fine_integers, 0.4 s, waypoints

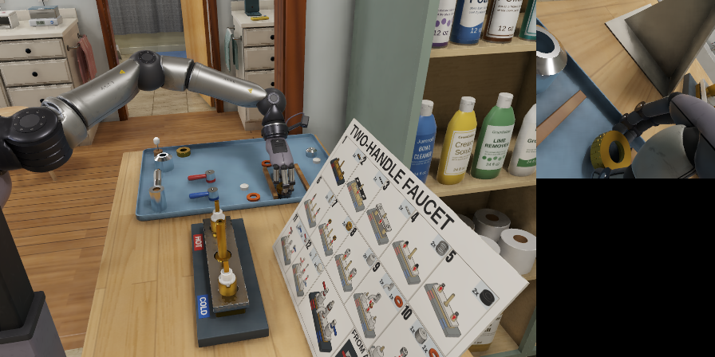R 102 -652 905, -3 0 -100, -100 2 3, 34, tips 13 12 105, 20 59 105, 6 60 106, -8 34 55. Base. Camera -753 -448 1438, 85 -16 -50, -19 -98 -1
10195,-65246,90491,21889,-22274,-338,3430,1258,1250,10483,1963,5919,10531,560,5961,10559,-830,3354,5542,0,0,0

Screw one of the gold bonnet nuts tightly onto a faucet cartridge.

3746,-58518,96299,20871,-23176,-357,1622,1464,3443,9967,1912,5080,10334,462,4943,10156,-830,3354,5242,-3,0,-1
